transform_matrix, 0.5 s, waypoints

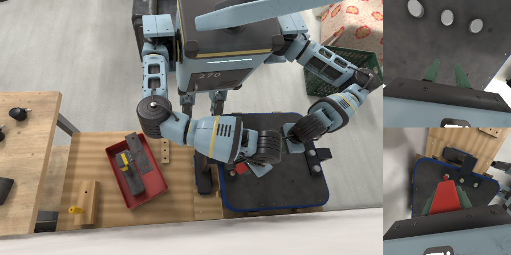R 496 -13 1136, -1 1 -100, -91 -42 0, 42. L 425 202 1035, 0 0 -100, -100 10 0, 37. Base. Camera 623 -269 1836, -38 13 -91, 16 98 7
right matrix: 0.417 -0.909 -0.005 0.496 -0.909 -0.417 0.009 -0.013 -0.010 0.001 -1.000 1.136; gripper: 0.042
left matrix: -0.099 -0.995 0.000 0.425 -0.995 0.099 -0.005 0.202 0.005 -0.001 -1.000 1.035; gripper: 0.037
base: 0.000 0.000 0.000

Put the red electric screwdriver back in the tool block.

right matrix: 0.315 -0.949 -0.002 0.487 -0.949 -0.315 0.003 -0.124 -0.003 0.001 -1.000 1.160; gripper: 0.032
left matrix: -0.098 -0.995 0.005 0.424 -0.995 0.098 -0.004 0.201 0.003 -0.005 -1.000 1.037
base: 0.000 0.000 -0.001
